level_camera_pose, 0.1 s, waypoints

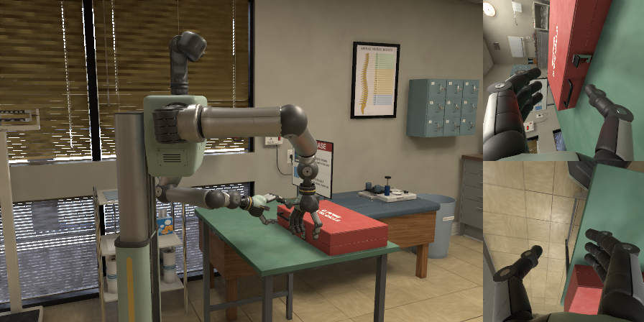R 236 486 1408, 0 100 0, -57 0 82, 69, tips 0 -44 145, 23 42 146, 0 43 146, -23 43 147. L 154 479 1666, 83 34 45, -28 94 -18, 70, tips 0 45 145, 23 -44 147, 0 -43 147, -23 -43 147. Base. Camera 631, 0 15 99, 100 0 0
R559621602500600500443500582069t500500500i500500500m500500500r500500500 L538620666583534545472594482070t500500500i500500500m500500500r500500500 B500500500

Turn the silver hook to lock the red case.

done
